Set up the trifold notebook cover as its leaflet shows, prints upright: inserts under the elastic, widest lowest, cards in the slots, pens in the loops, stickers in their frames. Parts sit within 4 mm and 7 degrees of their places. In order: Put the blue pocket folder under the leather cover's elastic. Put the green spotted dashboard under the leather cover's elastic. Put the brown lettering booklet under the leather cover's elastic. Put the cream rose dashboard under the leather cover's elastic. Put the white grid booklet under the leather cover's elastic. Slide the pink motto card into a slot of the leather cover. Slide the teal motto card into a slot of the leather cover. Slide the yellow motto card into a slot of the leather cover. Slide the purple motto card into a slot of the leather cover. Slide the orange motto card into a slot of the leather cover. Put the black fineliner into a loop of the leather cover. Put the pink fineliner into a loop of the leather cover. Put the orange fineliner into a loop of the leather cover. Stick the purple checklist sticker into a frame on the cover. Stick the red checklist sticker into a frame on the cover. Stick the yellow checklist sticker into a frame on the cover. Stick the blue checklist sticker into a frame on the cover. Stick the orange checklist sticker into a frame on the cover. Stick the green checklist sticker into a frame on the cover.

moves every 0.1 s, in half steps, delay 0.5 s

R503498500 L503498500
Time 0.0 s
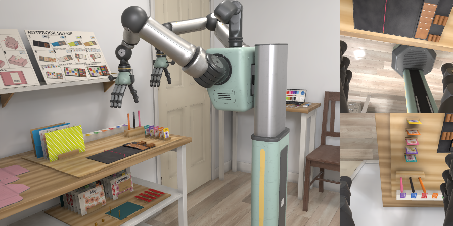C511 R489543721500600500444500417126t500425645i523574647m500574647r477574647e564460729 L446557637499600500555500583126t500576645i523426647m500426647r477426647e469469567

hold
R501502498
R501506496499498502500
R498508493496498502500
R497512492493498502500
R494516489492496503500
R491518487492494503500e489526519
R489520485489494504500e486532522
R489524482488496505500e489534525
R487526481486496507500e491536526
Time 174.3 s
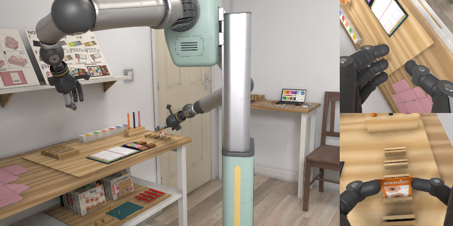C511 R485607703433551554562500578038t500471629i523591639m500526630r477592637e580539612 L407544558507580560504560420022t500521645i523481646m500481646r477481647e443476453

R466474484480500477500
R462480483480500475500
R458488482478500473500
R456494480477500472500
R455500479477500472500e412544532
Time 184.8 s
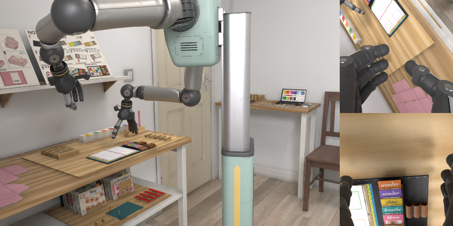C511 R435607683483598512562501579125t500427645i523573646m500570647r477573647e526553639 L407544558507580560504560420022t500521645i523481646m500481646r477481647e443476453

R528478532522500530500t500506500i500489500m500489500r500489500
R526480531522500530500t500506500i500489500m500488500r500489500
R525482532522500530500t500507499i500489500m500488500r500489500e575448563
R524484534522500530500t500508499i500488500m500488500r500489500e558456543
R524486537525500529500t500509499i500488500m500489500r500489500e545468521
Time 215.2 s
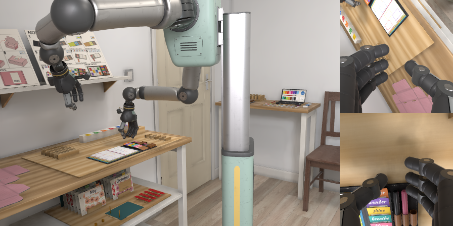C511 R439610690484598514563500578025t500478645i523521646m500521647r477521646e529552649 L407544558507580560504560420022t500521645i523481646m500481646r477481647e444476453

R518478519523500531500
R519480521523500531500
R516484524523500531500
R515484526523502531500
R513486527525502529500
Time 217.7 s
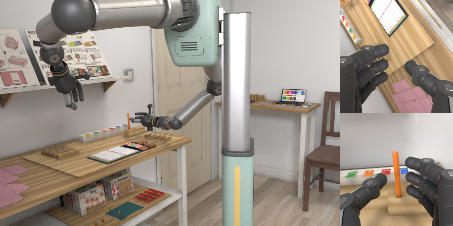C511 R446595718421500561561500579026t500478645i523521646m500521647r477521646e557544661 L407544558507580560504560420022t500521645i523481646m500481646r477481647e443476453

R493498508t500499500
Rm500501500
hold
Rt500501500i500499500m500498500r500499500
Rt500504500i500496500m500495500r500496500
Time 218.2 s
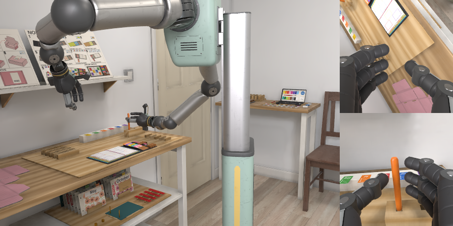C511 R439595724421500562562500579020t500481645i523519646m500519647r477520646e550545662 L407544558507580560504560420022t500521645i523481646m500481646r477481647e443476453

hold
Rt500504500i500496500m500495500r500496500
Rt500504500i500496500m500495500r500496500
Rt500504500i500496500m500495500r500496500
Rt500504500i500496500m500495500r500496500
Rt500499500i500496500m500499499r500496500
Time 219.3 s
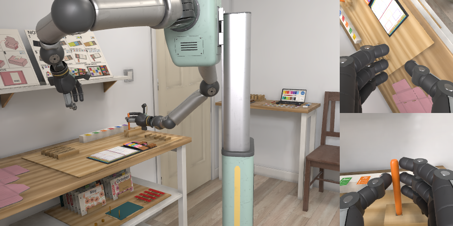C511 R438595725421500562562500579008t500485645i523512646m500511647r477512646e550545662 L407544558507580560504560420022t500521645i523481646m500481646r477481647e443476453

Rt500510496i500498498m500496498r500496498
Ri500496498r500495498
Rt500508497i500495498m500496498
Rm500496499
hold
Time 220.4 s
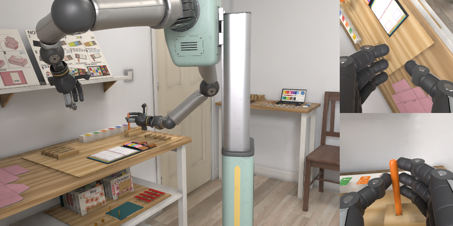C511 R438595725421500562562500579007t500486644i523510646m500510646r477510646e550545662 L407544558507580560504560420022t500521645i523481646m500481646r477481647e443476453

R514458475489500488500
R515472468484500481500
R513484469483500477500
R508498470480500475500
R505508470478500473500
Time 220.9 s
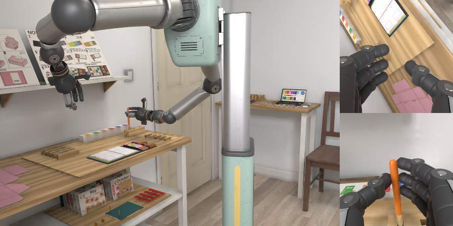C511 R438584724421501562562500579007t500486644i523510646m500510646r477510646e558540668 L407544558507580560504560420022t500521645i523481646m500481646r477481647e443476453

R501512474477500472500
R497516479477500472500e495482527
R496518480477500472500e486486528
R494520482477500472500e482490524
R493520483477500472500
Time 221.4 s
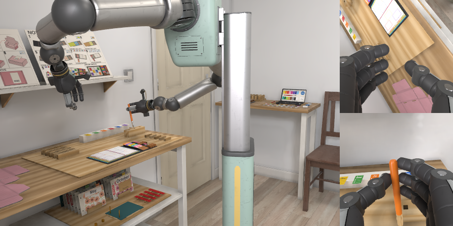C511 R441581716424527560562500579007t500486644i523509646m500510646r477510646e567533674 L407544558507580560504560420022t500521645i523481646m500481646r477481647e443476453

R493522483477500472500
R495526485477500472500
R493528486475500471500e452546467
R494530489475500471500e436564439
R495534488477500469500e416570422
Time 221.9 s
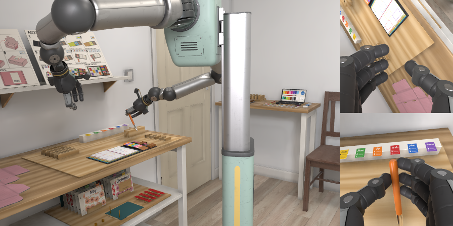C511 R440586710436558551562500578007t500486644i523509646m500510646r477510646e564530679 L407544558507580560504560420022t500521645i523481646m500481646r477481647e443476453

R493538486478500470500e401560419
R492540485477500472500e388548424
R492542485475500471500e385530437
R492542488475498471500e387512460
R492542488477498472500
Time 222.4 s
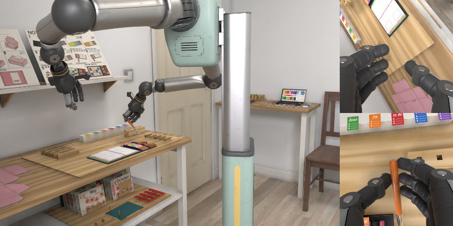C511 R439595707456582536563500577007t500486644i523509646m500510646r477510646e550543668 L407544558507580560504560420022t500521645i523481646m500481646r477481647e443476453

R492542488478500470500
R494532492483500477500
R495522496487500484500
R500514497492500491500
R501506498495500493500
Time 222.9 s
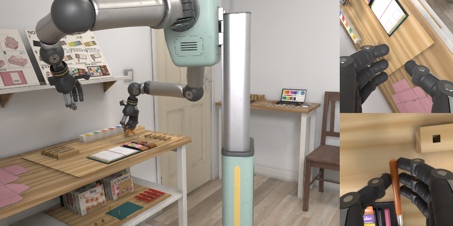C511 R437607703480597516563501577007t500486644i523509646m500510646r477510646e521549654 L407544558506580560504560420022t500521645i523481646m500481646r477481647e443476453

hold
hold
hold
R506506500500502500500
R510512498502504501500
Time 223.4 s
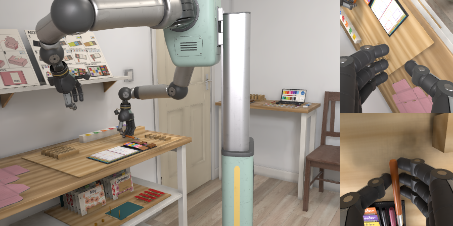C511 R435614701496600503563500578007t500486644i523509646m500510646r477510646e509546656 L407544558507580560504560420022t500521645i523481646m500481646r477481647e444476453

R513514498502504501500
R511512496
R512508495500502500500
R512502492
R511498491
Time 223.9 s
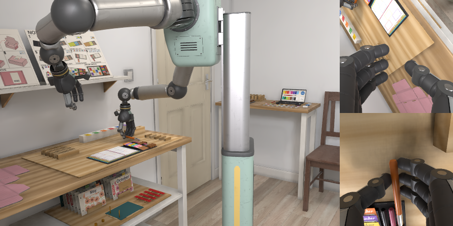C511 R436616701497600503564500577007t500486644i523509646m500510646r477510646e510546656 L407544558507580560504560420022t500521645i523481646m500481646r477481647e444476453

R513498491
R518498489
R519498487
R517500486
R517500486
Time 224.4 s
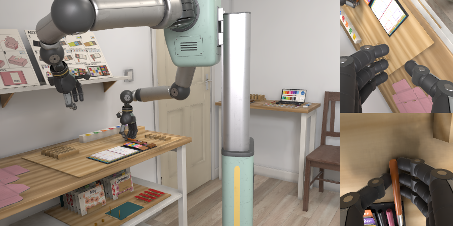C511 R439618699497600503565500576007t500486644i523509646m500510646r477510646e513548655 L407544558507580560504560420022t500521645i523481646m500481646r477481647e443476453

R511498494
hold
hold
Rt500505498i500496499r500497499
Rt500502500i500499500m500499500r500499500
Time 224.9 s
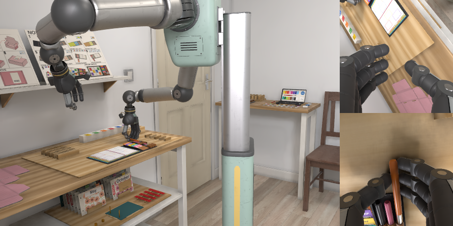C511 R443618696497600503565500576007t500486644i523510646m500510646r477510646e517550650 L407544558507580560504560420022t500521645i523481646m500481646r477481647e443476453

Rt500499500i500501500m500501500r500501500
hold
Rt500499500i500501500m500501500r500501500
Ri500501500m500501500r500501500
Rt500497500i500503500m500503500r500503500
Rm500503500r500503500
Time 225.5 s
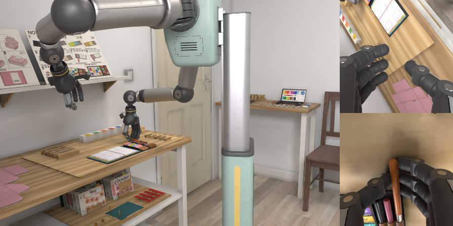C511 R443618696497600503565500576008t500485645i523510647m500510646r477511647e517550650 L407544558507580560504560420022t500521645i523481646m500481646r477481647e443476453

Ri500504500m500504500r500504500
Rt500499500i500504500m500503500r500503500
Rr500503500
Rm500502500
hold
R495490503
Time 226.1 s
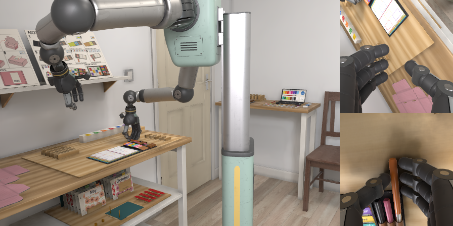C511 R443618696497600503565500576014t500482645i523513647m500514646r477514647e517550650 L407544558507580560504560420022t500521645i523481646m500481646r477481647e443476453

R487480509
R477478514
R467484517
R456490517500498500500
R450494518502496501500e462474544
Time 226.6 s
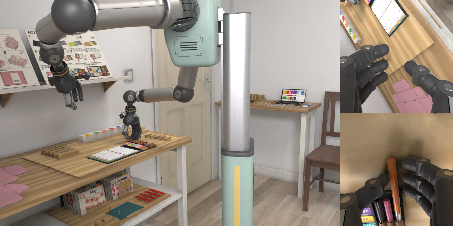C511 R443617696497600503565500576018t500481645i523517647m500517646r477517647e516550650 L407544558507580560504560420022t500521645i523481646m500481646r477481647e443476453

R454498516500496503500
R465504512
R482510506
R495512503
hold
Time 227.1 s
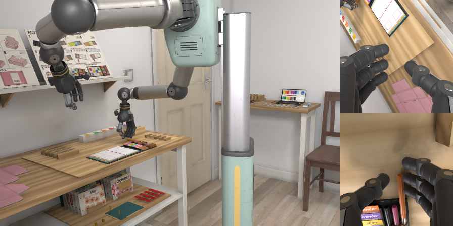C511 R432614700497600503564499577018t500481645i523517647m500517646r477517647e507545657 L407544558507580560504560420022t500521645i523481646m500481646r477481647e443476453

R503502500
hold
hold
R508498497
R514500493
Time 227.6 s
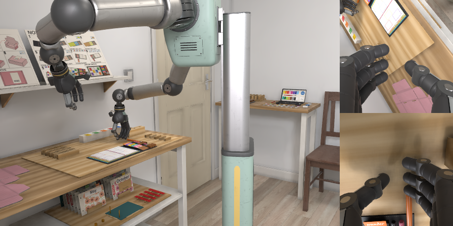C511 R427616702496600503564500577018t500481645i523517647m500517646r477517647e504542661 L407544558506580560504560420022t500521645i523481646m500481646r477481647e444476453

R516500490
R516498487
R520498483
R523498480
R530498478
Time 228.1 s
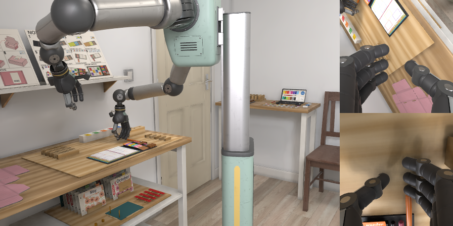C511 R428617701496600503564500577018t500481645i523517647m500517646r477517647e505543660 L407544558507580560504560420022t500521645i523481646m500481646r477481647e444476453

R536500473
R538498472
R534498473
R524500481
R515500489
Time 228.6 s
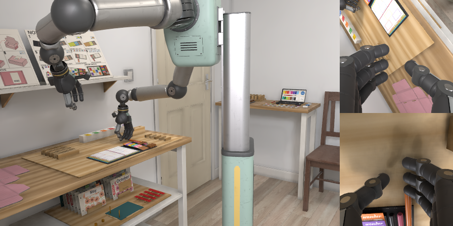C511 R434617697496600503564500577018t500481645i523517647m500517646r477517647e510547655 L407544558507580560504560420022t500521645i523481646m500481646r477481647e444476453

R511500494
R508500494
R507498495
hold
hold
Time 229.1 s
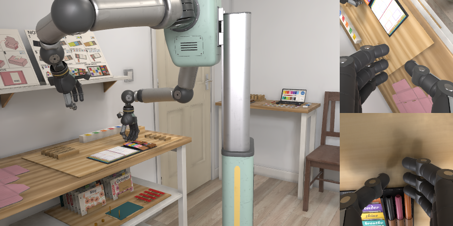C511 R441617691496600503564500577018t500481645i523517647m500517646r477517647e516550648 L407544558507580560504560420022t500521645i523481646m500481646r477481647e443476453

hold
R493482508
R486464517
R482442530
R486432538e441484501
R492454525
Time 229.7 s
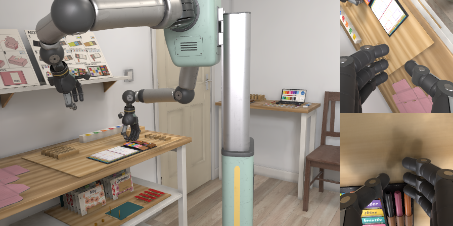C511 R442617690496600503564500577018t500481645i523517647m500517646r477517647e517551646 L407544558507580560504560420022t500521645i523481646m500481646r477481647e443476453

R499484507
hold
R504498501
hold
hold
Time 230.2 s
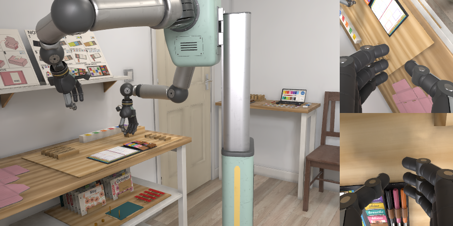C511 R438604697496600503564500577018t500481645i523517647m500517646r477517647e506548645 L407544558507580560504560420022t500521645i523481646m500481646r477481647e443476453

Rt500497501i500505501m500503501r500504502
Rt500484505i500518504m500516505r500518504
Rt500463505i500549502m500536505r500548502
Rt500453501i500567491m500544501r500567490
Rt500459496i500559484m500542495r500559484
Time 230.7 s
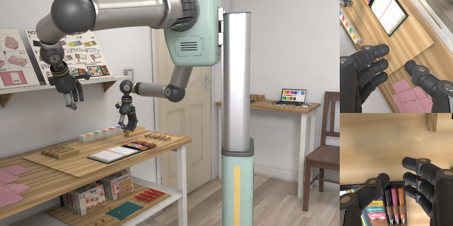C511 R438604697496600503564500577018t500481645i523517647m500517646r477517647e506548645 L407544558506580560504560420022t500521645i523481646m500481646r477481647e444476453

Rt500473495r500536485
Rt500484495r500517490
Rt500490497i500512491r500511492
Rt500495498r500509493
R500496506t500501499i500507494m500496500
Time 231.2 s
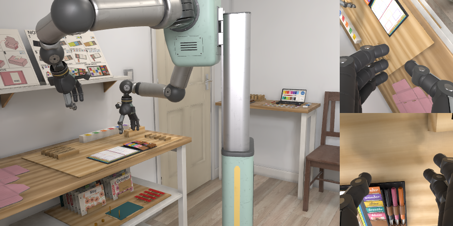C511 R438604697496600503564500577103t500440650i523580644m500561650r477580644e506548645 L407544558507580560504560420022t500521645i523481646m500481646r477481647e443476453

R498494517503500503500t500507500m500493500
R498492530506500505500t500510500m500490500
R500492537506500508500t500511500m500490500
R499492544506498508500t500509500m500489500
R498490548508498509500t500508500m500489500
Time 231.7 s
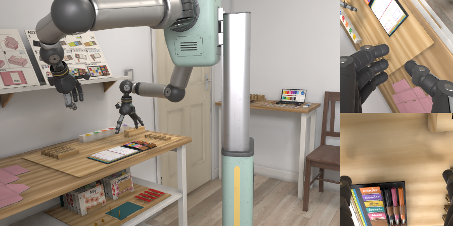C511 R438604697496600503564500577126t500425645i523601630m500573647r477602630e506548645 L407544558507580560504560420022t500521645i523481646m500481646r477481647e443476453

R495488551508500512500t500506500m500489500
R496490550508500512500t500506499m500489500
R498492551508500509500t500506499m500489497
R498492551508500509500t500507499m500488492
R497494553509500511500t500508499m500489488
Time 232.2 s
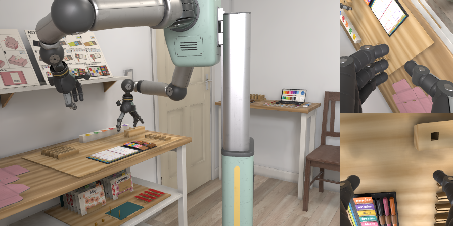C511 R437602708490599509563500578100t500439646i523602629m500557647r477603629e509547653 L407544558507580560504560420022t500521645i523481646m500481646r477481647e444476453

R496498550509498511500t500509499m500490487e523484547
R496500550508498509500t500509496m500490491
R497502553508500509500t500510493m500496496
R496506550506500511500t500510490m500496499
R495510549506500511500t500510487m500496499
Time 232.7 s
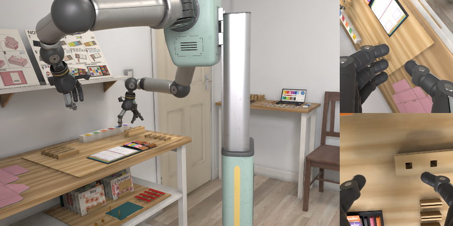C511 R435600723480597516563500578072t500448645i523602629m500538640r477603629e515545663 L407544558507580560504560420022t500521645i523481646m500481646r477481647e444476453

R498512548508500509500t500510490
R496512550508498509500t500509494
R498514548508500509500t500498504i500500501m500497499
R496516547506500508500t500494504m500499500
R496514541508500507500t500498499
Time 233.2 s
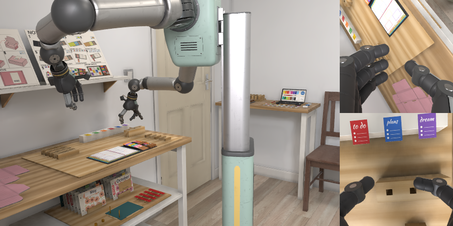C511 R433602737472593522562500578047t500464635i523602629m500528631r477603629e519541673 L407544558506580560504560420022t500521645i523481646m500481646r477481647e443476453

R497508531506500505500t500503497
R500506521505500504500
R501502511t500503499
R502500504t500504499i500500499
R502498501t500503500
